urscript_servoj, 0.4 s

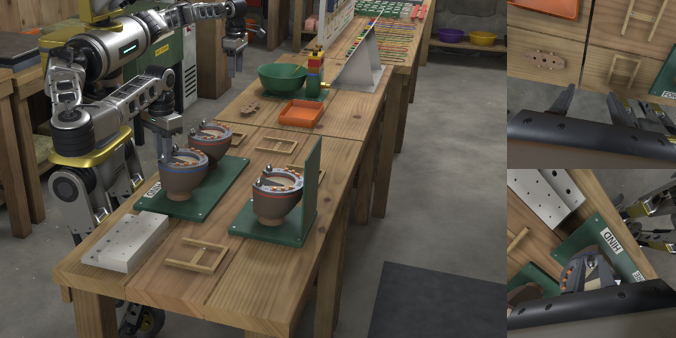R joints 70 59 -71 140 -95 99 -162, 285 -192 1004, 0 0 -100, -87 48 0, 23. L joints 134 95 -121 125 -85 103 28, 300 390 1063, 0 0 -100, -7 -100 0, 60. Torso joints 466. Base. Camera 864 -1457 1653, -23 87 -44, 96 27 2
servoj([1.2261, 1.0332, -1.2344, 2.4454, -1.6537, 1.7248, -2.8301]) # right
rq_move(202) # right
servoj([2.3467, 1.6577, -2.1150, 2.1848, -1.4899, 1.7953, 0.4830]) # left
rq_move(117) # left
set_torso([0.466])
set_base([0.000, 0.000, 0.0000])

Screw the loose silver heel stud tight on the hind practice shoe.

servoj([1.2241, 1.0330, -1.2325, 2.4456, -1.6545, 1.7255, -2.7852]) # right
rq_move(255) # right
